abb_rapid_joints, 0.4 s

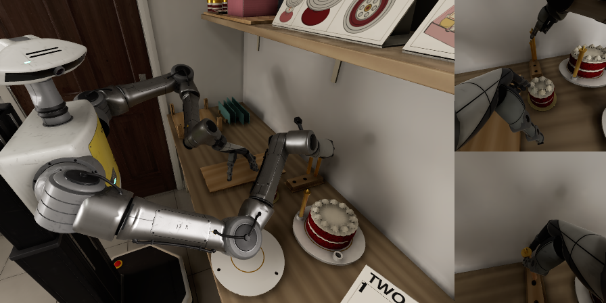R joints 55 27 -31 81 31 -63 83, 861 -103 194, 28 63 -72, 91 -40 0, 1, tips 16 37 133, 18 62 135, 7 48 75, -11 44 67. L joints 88 42 -100 126 33 -68 140, 578 -43 122, 5 -41 -91, -98 -17 2, 104, tips 9 10 133, 24 -113 135, 7 -113 136, -11 -113 131. Torso joints 652. Base. Camera 281 -651 709, 29 76 -58, 93 -37 -2
T_ROB_R: MoveAbsJ [55.3,26.8,-30.9,81.3,31.0,-62.7,82.6], vmax, fine, tool0;
T_ROB_R: g_MoveTo 1.4;
T_ROB_R: Set_thumb [16.4,37.2,133.3];
T_ROB_R: Set_index [17.8,62.0,135.0];
T_ROB_R: Set_middle [7.1,47.6,75.1];
T_ROB_R: Set_ring [-10.7,43.8,66.6];
T_ROB_L: MoveAbsJ [88.2,41.8,-99.6,126.2,32.5,-68.3,140.4], vmax, fine, tool0;
T_ROB_L: g_MoveTo 103.7;
T_ROB_L: Set_thumb [8.8,10.0,132.8];
T_ROB_L: Set_index [24.4,-112.9,134.6];
T_ROB_L: Set_middle [6.5,-112.5,135.6];
T_ROB_L: Set_ring [-11.1,-112.8,131.4];
Set_torso [652.3];
Set_base [0.0,0.0,0.0];

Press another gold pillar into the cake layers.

T_ROB_R: MoveAbsJ [55.7,30.8,-26.6,84.2,27.3,-70.3,88.4], vmax, fine, tool0;
T_ROB_R: g_MoveTo 0.0;
T_ROB_R: Set_thumb [21.4,76.2,113.3];
T_ROB_R: Set_index [25.3,22.4,110.9];
T_ROB_R: Set_middle [7.1,47.6,71.2];
T_ROB_R: Set_ring [-10.7,44.9,61.7];
T_ROB_L: Set_thumb [8.3,10.0,132.7];
T_ROB_L: Set_index [24.7,-113.7,134.4];
T_ROB_L: Set_middle [6.5,-112.7,135.5];
T_ROB_L: Set_ring [-11.1,-112.9,131.3];
Set_base [0.0,-0.2,0.0];
